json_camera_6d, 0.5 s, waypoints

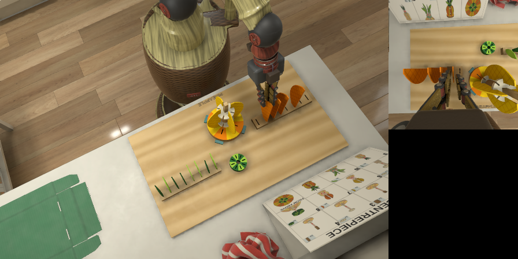R 231 -95 949, 21 53 82, -89 45 -6, 13. Camera 1028, -8 -33 -94
{"arm": {"position": [0.231, -0.095, 0.949], "rotation": [0.401, 0.718, -0.569, -0.892, 0.449, -0.062], "gripper": 0.013}}

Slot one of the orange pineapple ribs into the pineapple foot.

{"arm": {"position": [0.230, -0.095, 0.949], "rotation": [0.401, 0.717, -0.570, -0.891, 0.449, -0.061], "gripper": 0.000}}
